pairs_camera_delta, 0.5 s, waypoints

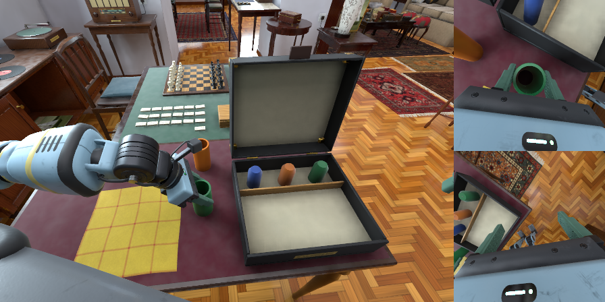R 422 80 301, 10 59 80, 82 40 -40, 110. L -59 107 513, 50 44 74, 35 68 -64, 54. Base. Head 15 46. Camera 1327, 0 -70 -72

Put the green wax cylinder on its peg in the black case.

L: position x=+14 y=-58 z=-54 rotation rx=+0.1 ry=-1.5 rz=-1.7 grip=-8 | base forward=+0 left=+0 turn_left=+0.0
